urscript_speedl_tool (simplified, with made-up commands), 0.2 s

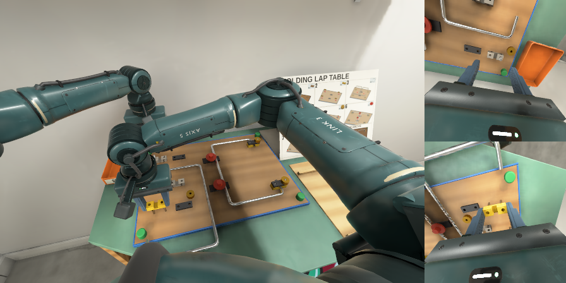R -149 405 215, 1 100 0, -97 0 -23, 47. L -194 363 411, 1 100 0, -97 0 -23, 66. Base. Head -19 41. Camera 468, 0 66 75, 100 0 0

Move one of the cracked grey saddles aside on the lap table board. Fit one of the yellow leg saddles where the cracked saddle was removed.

right: speedl(in_tool([-0.006, 0.000, 0.006, 0.00, 0.00, -0.02]), a=5)
right: rq_move(159)
left: speedl(in_tool([0.000, 0.000, 0.000, 0.00, 0.00, 0.00]), a=5)
left: rq_move(102)
set_base([0.000, 0.000, 0.00])
set_head([0.00, 0.00])
